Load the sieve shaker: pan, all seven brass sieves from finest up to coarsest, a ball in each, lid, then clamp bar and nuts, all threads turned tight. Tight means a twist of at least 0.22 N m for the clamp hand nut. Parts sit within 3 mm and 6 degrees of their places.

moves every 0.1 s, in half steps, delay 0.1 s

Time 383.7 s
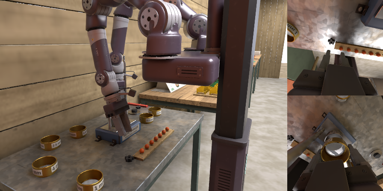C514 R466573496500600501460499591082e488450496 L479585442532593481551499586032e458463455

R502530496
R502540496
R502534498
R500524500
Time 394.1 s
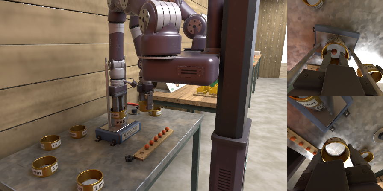C514 R500582519500600500459500591081e494456522 L467578496500600500551500586028e476454479

L556492420500512498500
R499496494 L526508403498520498540
R495486470 L495518394498526500540
R488474443 L473520394500528500540
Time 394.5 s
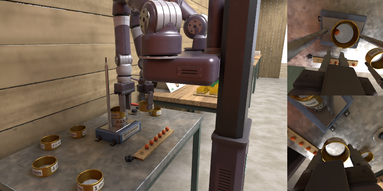C514 R501582519500600500459500591081e494456521 L477575481500600500558500581028e479448477

R478462426 L452522402500532500536
R464456419 L435524418500534500500
R452456422 L417526452500534500500
R441458430 L402526488498532500500
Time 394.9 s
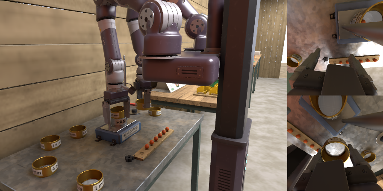C514 R496575505500600501459499591081e493449505 L467580461500600501575499566094e462454466

R429458439 L398524524498532502500
R423462452 L405524550498532502500
R416470480 L410524567500532502500
R412482509 L415522575500530502500
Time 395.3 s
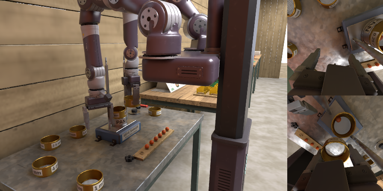C514 R482567492500600500459500591081e495441492 L447585464500600500588500547094e452459460

R426492526 L417522579500530502500
R448498527 L417522579500530502500
R474498517 L419522578502530502500
L423520576502530502500
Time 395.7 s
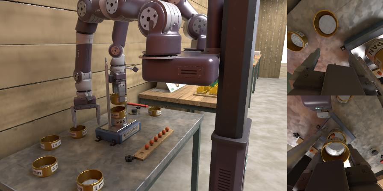C514 R467565495500600500459500591081e493443495 L429590480500600500596500526094e450469463

L436516563500524502500
L452512547500518502500
L474506525
hold
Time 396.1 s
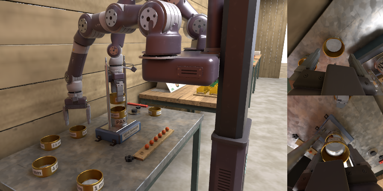C514 R465564496500600500459500591081e492443496 L416594493501600499600499509094e450483465

L500498500
hold
hold
hold
R502520496
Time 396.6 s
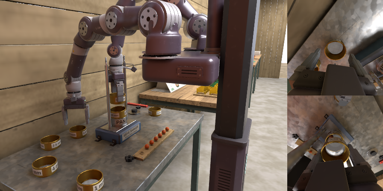C514 R466565496500600500459500591081e492443496 L415594494500600500600500508094e450484465

R501538494
R500540496
R502528498
R504518498
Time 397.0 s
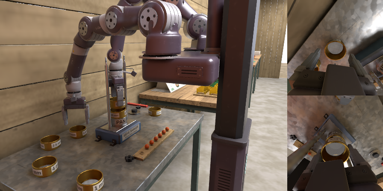C514 R465571495500600500459500591081e490448495 L415594494500600500600500508094e450484465

R504512498
R502510498
R502508498
hold
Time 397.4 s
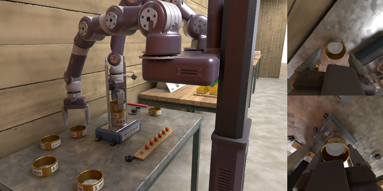C514 R466574495500600500459500591081e488451495 L415594494500600500600500508094e450484465

hold
R502498500 L502498500
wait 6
R504498500500500500514
hold
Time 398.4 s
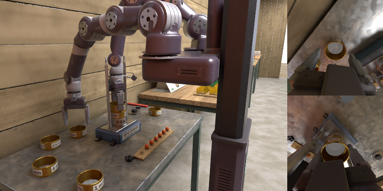C514 R465575495500600500459500591081e488452495 L415594494500600500600500508094e450484465

hold
hold
R502480498 L502514500500502500500
R502448498 L504540498
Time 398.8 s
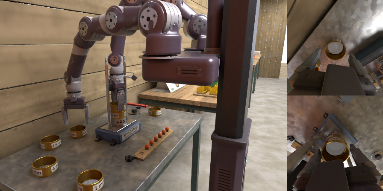C514 R466575495500600500459500591094e488452495 L415594494500600500600500508094e450484465

R521436488 L506554495
R555452468500502500500 L504550498
R584482459500508496500 L502534500
R595510468497518492500 L502518500
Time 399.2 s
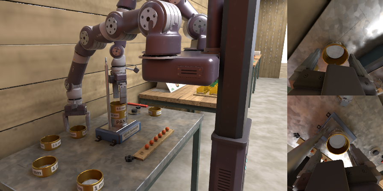C514 R470564492499600500459500591094e494441493 L415603493500600500600500507094e450494464

R587530487495526488460 L500506500502500502476
R575540503495532486460
R563542512495534486460 L502498500500500500500
R562542514495536486477
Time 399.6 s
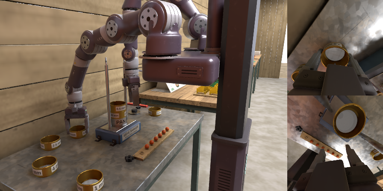C514 R488569488506600497476504597055e496444491 L415606493500600500600500507080e451497464

R562540512497536486500
R562540512496536484500
R562540514498536484500 L502484500
R562540514500536484500 L500456500
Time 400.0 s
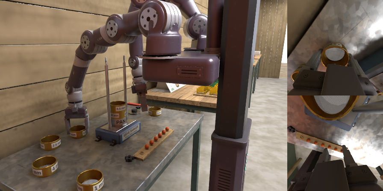C514 R500578491515598491502509600033e498453497 L415606493500600500600500507081e451497464

R562540512500534484500 L505428493
R562540512500534484500 L518414482
R560540514502534484500 L537422466
R560540514502534482500 L555440450
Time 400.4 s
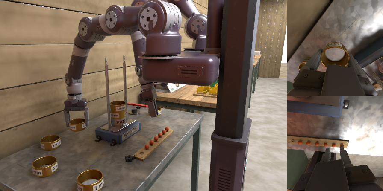C514 R513587495524596486528507596032e498463503 L416594492499600501600501507081e450482465

R553534511502530484500 L566456439
R543526510503524488500 L570464435
R529516505503514492500 L562470439
R512508503 L550478453
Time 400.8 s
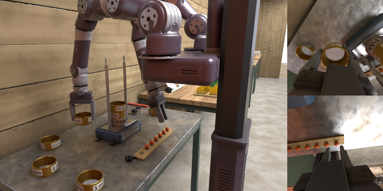C514 R524595497531593481549501587032e497473510 L428584481499600501600501507081e452463462

R502502500 L531486471
L515494486
hold
hold
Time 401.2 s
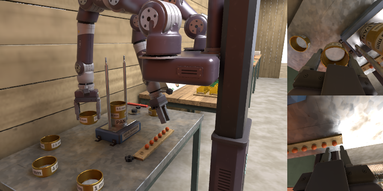C514 R525596498532593481551500586032e497474511 L435581474500600500600500507081e453458460

hold
R508524495 L502498498
R515546490
R517546488
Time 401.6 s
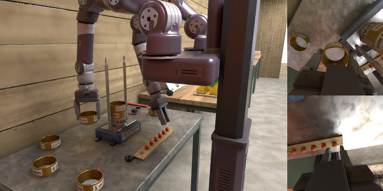C514 R526599497533593481551500586032e497476511 L435581474500600500600500507081e453458460

R511532491
R508518495
R504508498
R502502500
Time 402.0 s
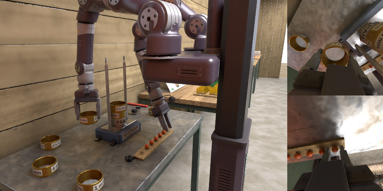C514 R528606496533593481551500586032e499484509 L435581474500600500600500507081e453458460

hold
hold
R500500500500500500477
hold
hold
